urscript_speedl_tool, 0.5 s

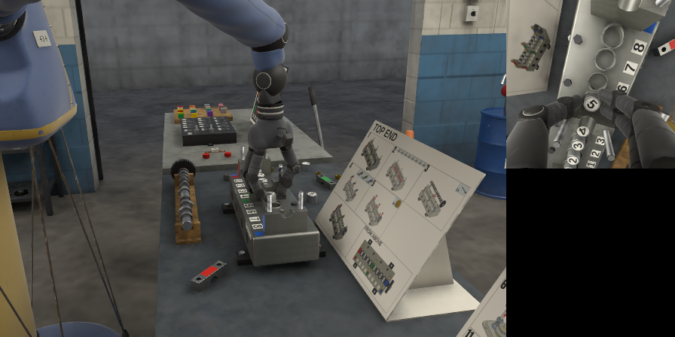R 38 392 1013, 1 100 1, -92 1 -39, 28, tips 0 -25 176, 15 21 177, -15 28 179. Base. Camera 513, -1 31 95, 100 2 0

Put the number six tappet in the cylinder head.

speedl(in_tool([-0.025, -0.055, -0.150, -0.01, 0.00, 0.05]), a=5)
rq_move(197)
set_thumb([0.000, -0.002, 0.000])
set_index([0.000, 0.003, 0.001])
set_middle([0.000, -0.002, -0.001])
set_base([0.000, 0.000, 0.000])
